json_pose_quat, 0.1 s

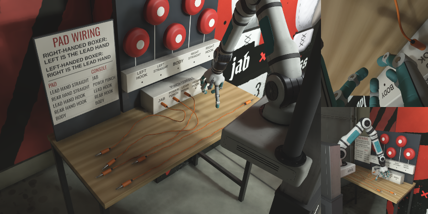R 531 -256 91, 30 -13 -95, 80 -51 32, 103, tips 0 -119 127, 20 -6 147, 18 25 147, -18 24 146, -19 -6 147. Base. Camera -245 955 942, 56 -61 -56, -73 -68 1
{"arm": {"position": [0.531, -0.256, 0.091], "rotation": [0.130, 0.864, 0.477, 0.099], "gripper": 0.103, "thumb": [0.000, -0.119, 0.127], "index": [0.020, -0.006, 0.147], "middle": [0.018, 0.025, 0.147], "ring": [-0.018, 0.024, 0.146], "little": [-0.019, -0.006, 0.147]}, "base": [0.000, 0.000, 0.000]}

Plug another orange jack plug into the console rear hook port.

{"arm": {"position": [0.496, -0.292, 0.092], "rotation": [0.131, 0.918, 0.363, 0.087], "index": [0.020, -0.006, 0.146], "little": [-0.020, -0.006, 0.147]}}
